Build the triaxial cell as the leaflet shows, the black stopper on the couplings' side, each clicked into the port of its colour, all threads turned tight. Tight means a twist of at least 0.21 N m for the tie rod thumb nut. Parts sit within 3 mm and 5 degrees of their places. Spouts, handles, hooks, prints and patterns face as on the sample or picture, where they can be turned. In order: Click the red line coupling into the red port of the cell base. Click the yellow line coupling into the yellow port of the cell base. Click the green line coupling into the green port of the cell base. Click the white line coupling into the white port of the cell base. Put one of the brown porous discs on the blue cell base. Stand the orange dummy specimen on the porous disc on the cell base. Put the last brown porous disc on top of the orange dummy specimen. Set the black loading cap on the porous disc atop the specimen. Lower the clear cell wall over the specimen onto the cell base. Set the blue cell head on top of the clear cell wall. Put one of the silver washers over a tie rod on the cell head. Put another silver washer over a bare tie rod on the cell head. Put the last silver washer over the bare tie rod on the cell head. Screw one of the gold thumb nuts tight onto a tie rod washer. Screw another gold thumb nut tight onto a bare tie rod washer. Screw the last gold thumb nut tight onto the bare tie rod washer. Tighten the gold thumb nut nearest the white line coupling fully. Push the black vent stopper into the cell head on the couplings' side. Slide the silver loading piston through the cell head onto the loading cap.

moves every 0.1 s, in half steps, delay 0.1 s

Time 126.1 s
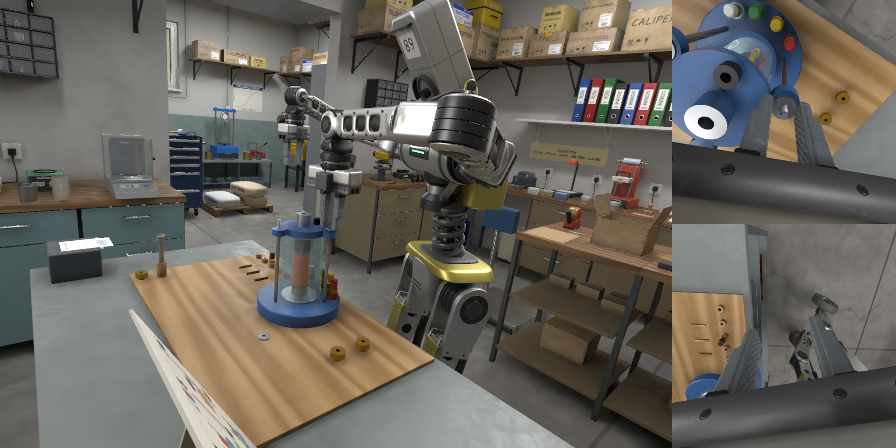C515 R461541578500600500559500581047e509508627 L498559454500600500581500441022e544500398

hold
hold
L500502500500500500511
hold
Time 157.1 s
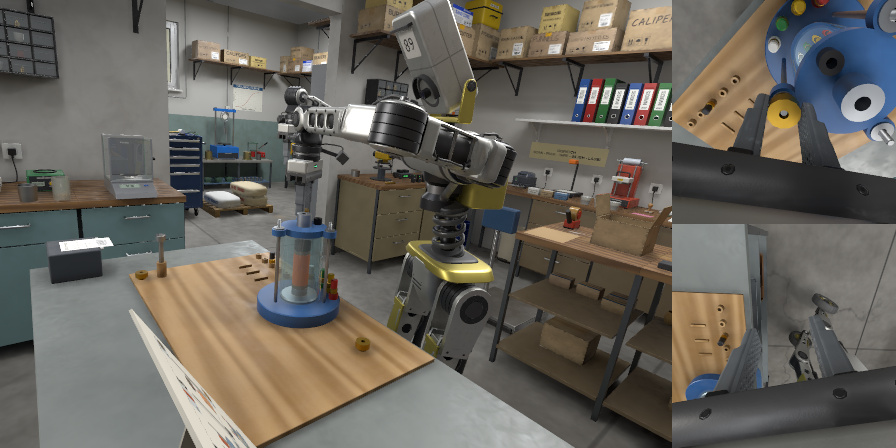C515 R461541578500600500559500581047e509508627 L481557475500600500452500412029e522503416

L500502500500612500500
L500502500500612500500
L500502500500612500500
L500502500500612500500
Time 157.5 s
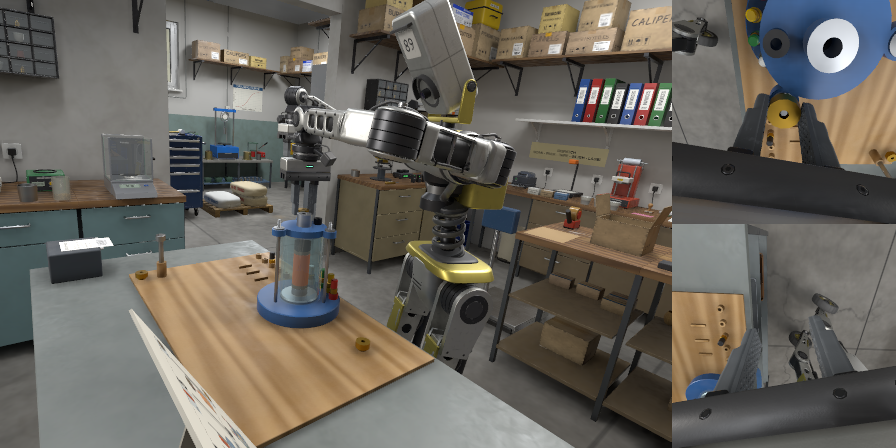C515 R461541578500600500559500581047e509508627 L481557475500600500403500476029e522505416

L500502500500612500500e498504501
L500502500500612500500
L500502500500612500500
L500502500500612500500
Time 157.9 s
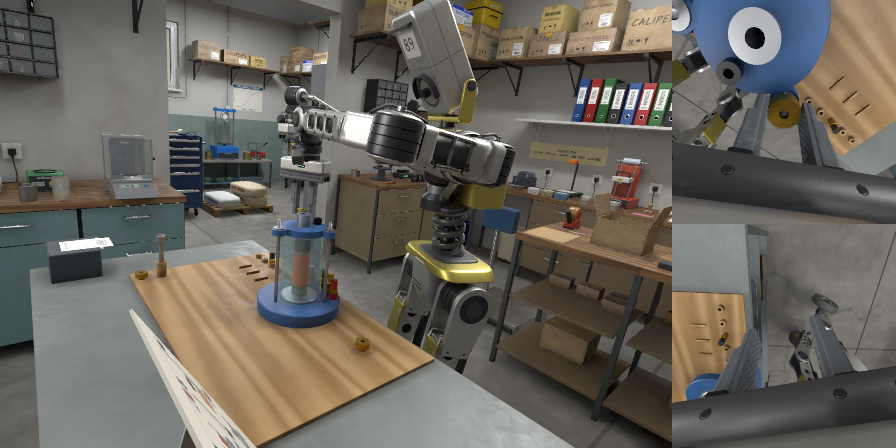C515 R461541578500600500559500581047e509507627 L481557475500600500417500555029e522507416

L500502500500612500500
L500502500500612500500
L500502500500612500500
L500502500500612500500
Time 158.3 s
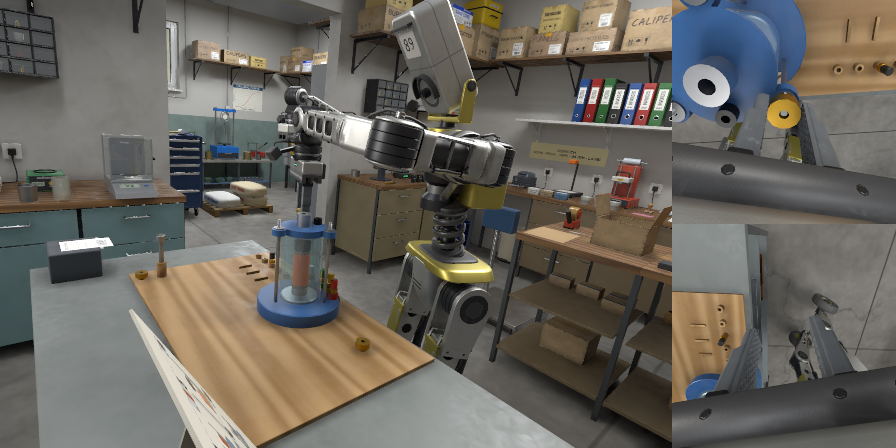C515 R461541578500600500559500581047e509508627 L481557475500600500484500599029e521509416

L500502500500612500500e498500504
L500502500500610500500
L500502500500602500500
L500502500500564500500
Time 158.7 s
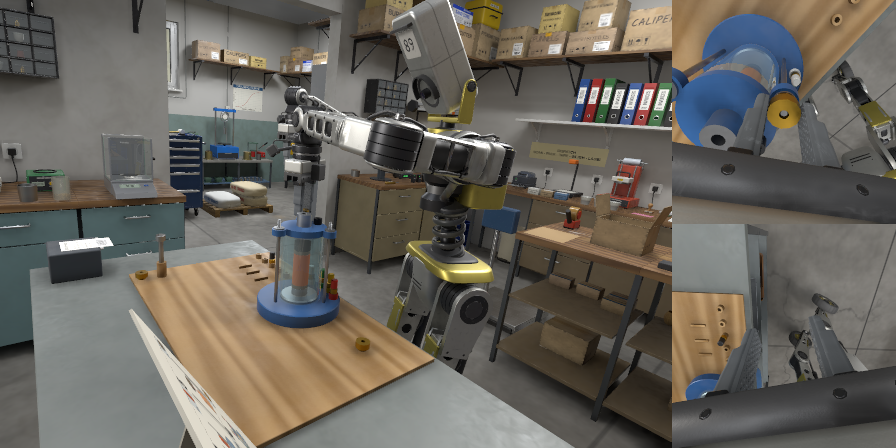C515 R461541578500600500559500581047e509508627 L481557475500600500560500580029e521510416

hold
hold
L500502500500500500500
hold
L500502500500492500510
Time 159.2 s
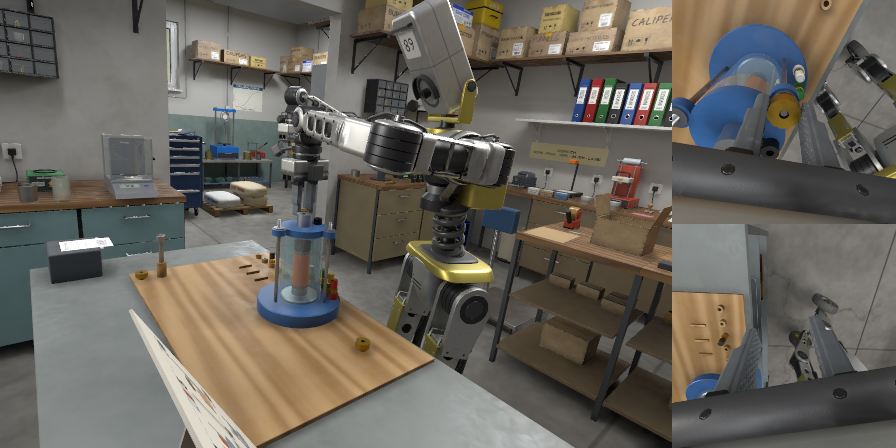C515 R461541578500600500559500581047e509508627 L481557475500600500568500574029e521510416

L500502500500456500508
L500502500500416500500
L500498500500394500500
L500498500500390500500
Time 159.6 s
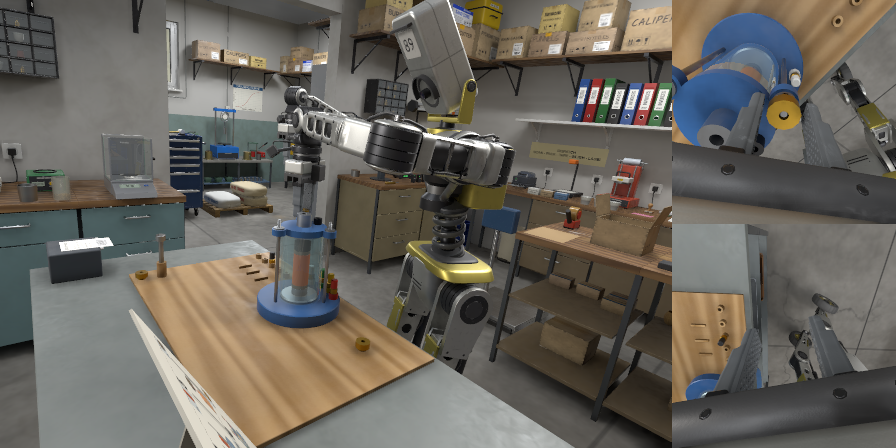C515 R461541578500600500559500581047e509508627 L481558475500600500523500597037e521509416

L500500500500388500500e502490499
L500500500500388500500
L500500500500388500500
L500500500500388500500
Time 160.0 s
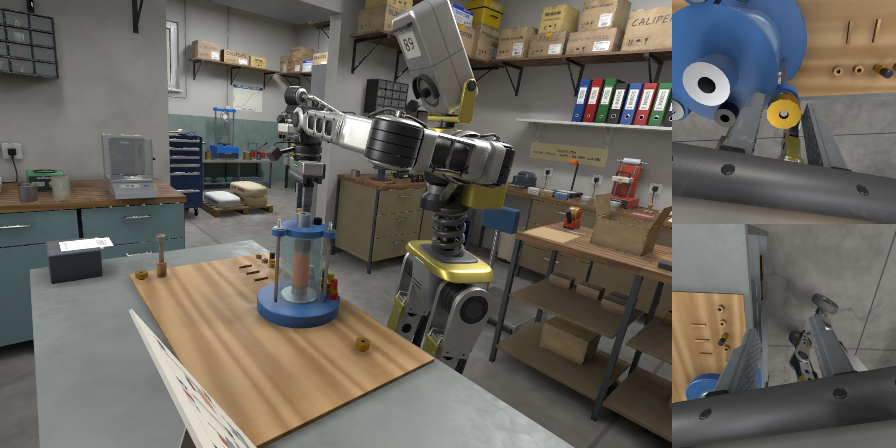C515 R461541578500600500559500581047e509507627 L481558475500600500444500583037e521508416

L500500500500388500500
L500500500500388500500e501488502
L500500500500388500500
L500500500500388500500
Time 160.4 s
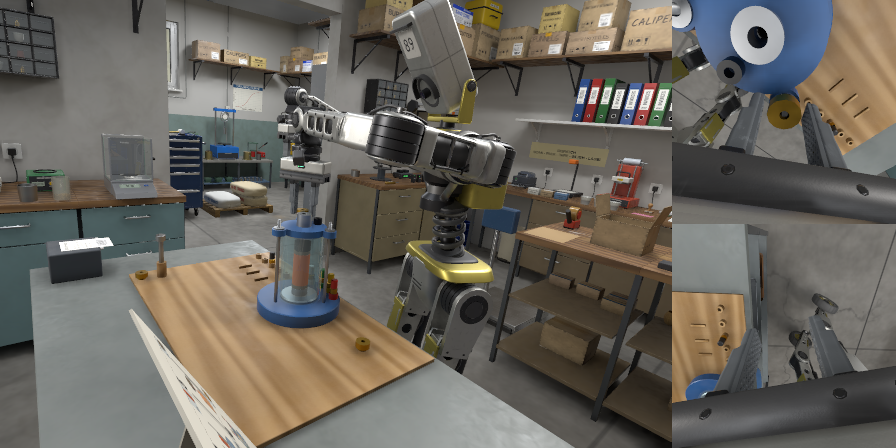C515 R461541578500600500559500581047e509508627 L481558475500600500401500514037e522506416

L500500500500388500500
L500500500500388500500
L500500500500388500500e503484501
L500500500500388500500
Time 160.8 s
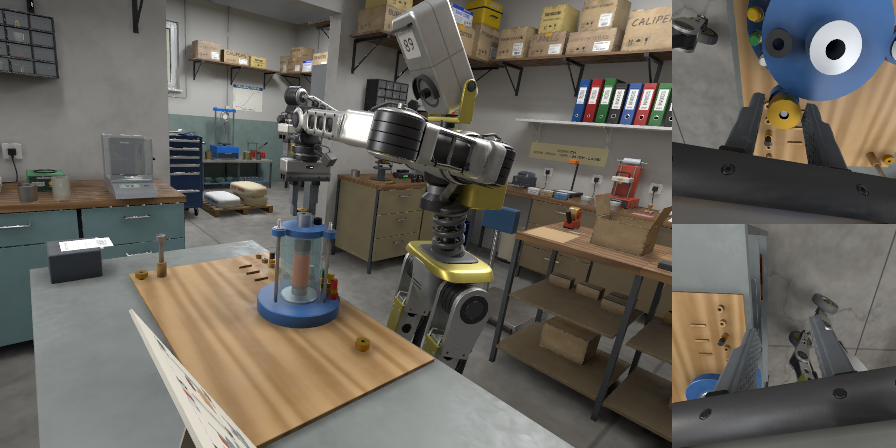C515 R461541578500600500559500581047e509508627 L481558475500600500423500436037e522504416

L500498500498388501500
L500500500500388500500
L500500500500388500500
L500500500500388500500
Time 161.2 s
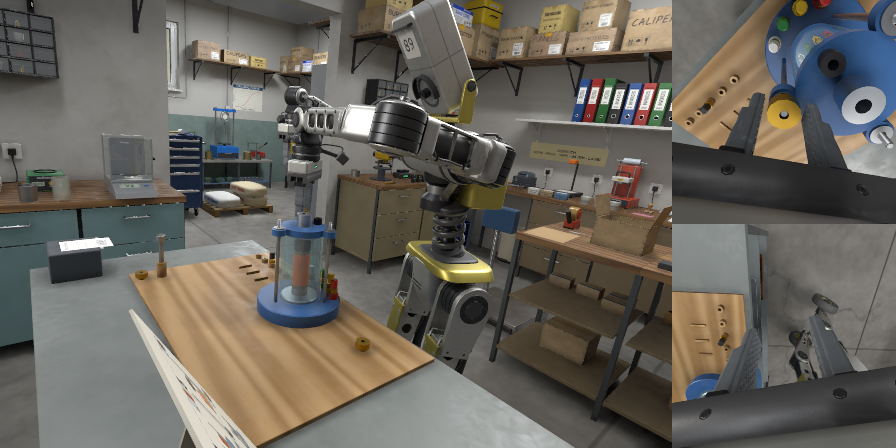C515 R461541578500600500559500581047e509508627 L481558475500600500495500400037e522502416

L500500500500388500500
L500500500500388500500e502484503
L500500500500388500500
L500500500500388500500
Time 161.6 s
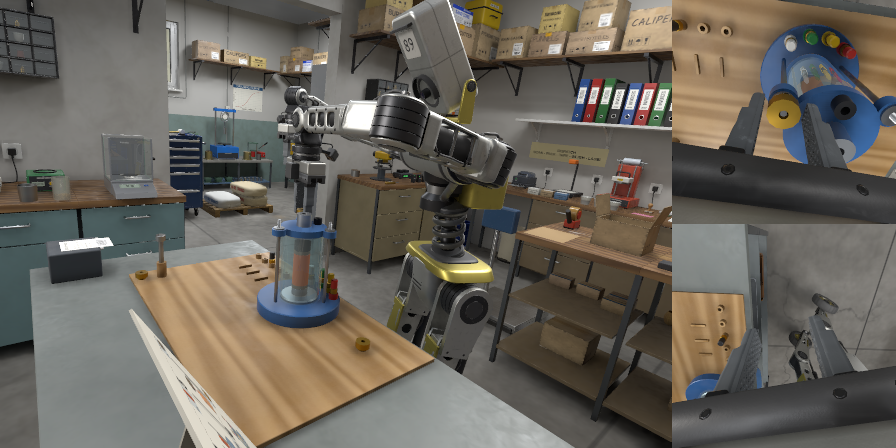C515 R461541578500600500559500581047e509508627 L481557475500600500570500429037e523499417

L500500500500388500500
L500500500500388500500
L500500500500390500500
L500500500499400498500
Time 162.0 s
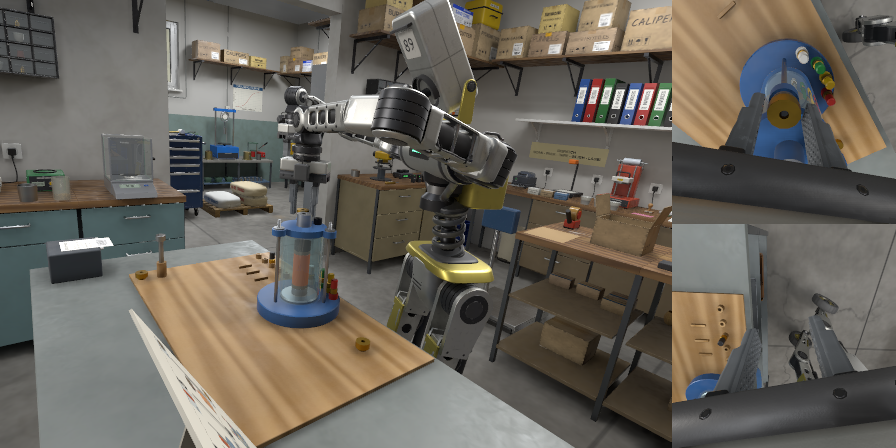C515 R461541578500600500559500581047e509508627 L481558475500600500600500503037e523497417

L500500500499438498500
L500500500500478500500
hold
hold
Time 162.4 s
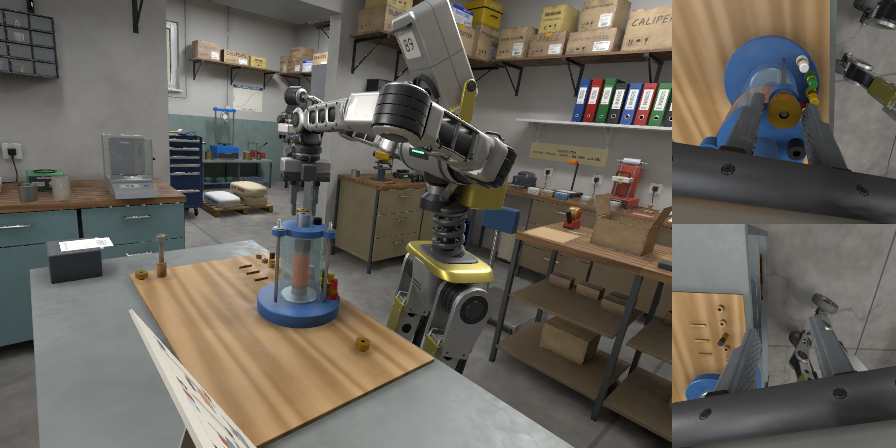C515 R461541578500600500559500581047e509508627 L481558475500600500595500531037e523496417

L500500500500544500482e500498500
L500500500500588500500
L500500500500606500500
L501500502500610500500
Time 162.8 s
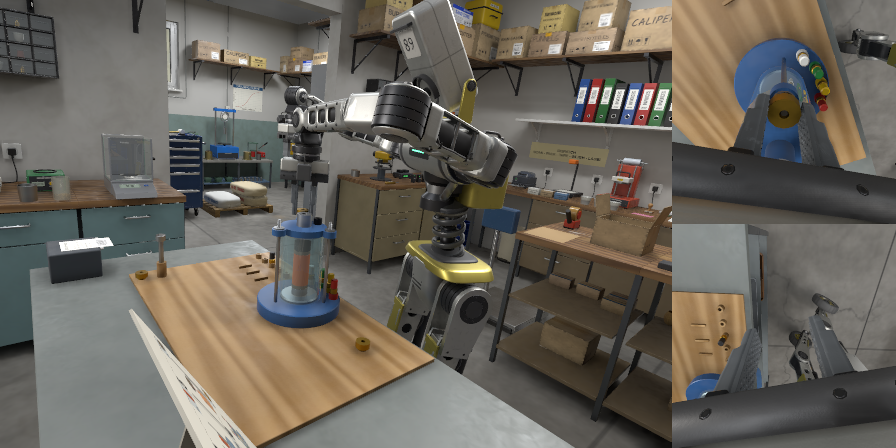C515 R461541578500600500559500581047e509507627 L481558475500600500598500480028e523497417

L501500502500612500500
L501500502500612500500
L501500502502612499500
L501500502502612499500
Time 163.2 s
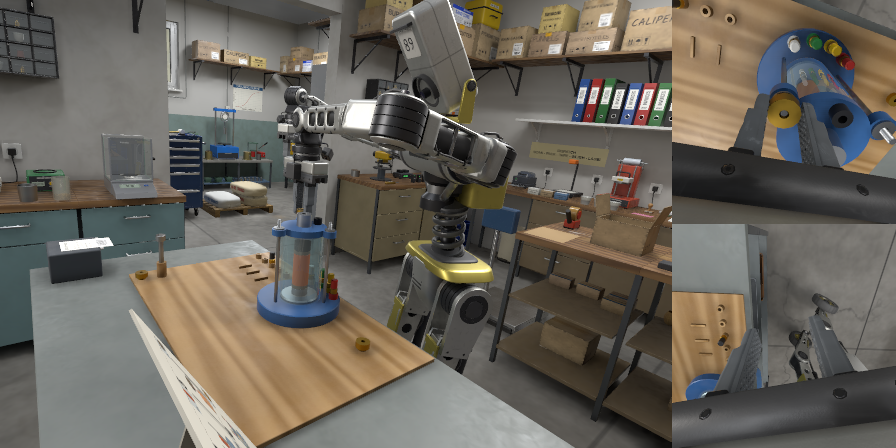C515 R461541578500600500559500581047e509507627 L481558475500600500552500414028e523500416

L501500502500612500500
L502500499500612500500e501506497
L502500499500614500500
L502500499500614500500
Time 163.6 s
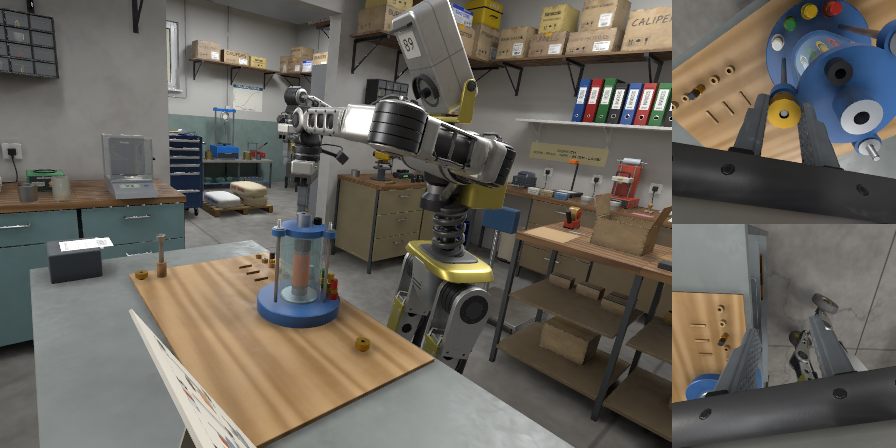C515 R461541578500600500559500581047e509508627 L481558475500600500471500404028e522502416

L502500499500612500500
L502500499500612500500
L502500499499612498500
L502500499499612498500
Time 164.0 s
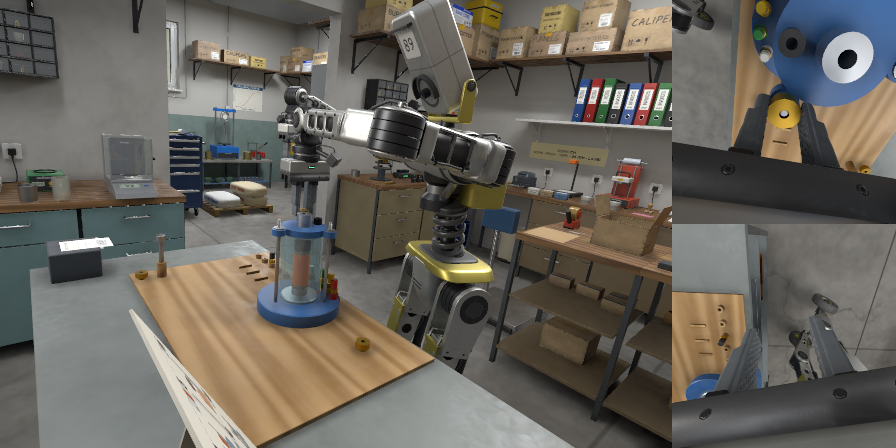C515 R461541578500600500559500581047e509508627 L481558475500600500410500457028e522505416

L502500499500612500500e498506501
L502500499500612500500
L500500500500612500500
L500500500500612500500
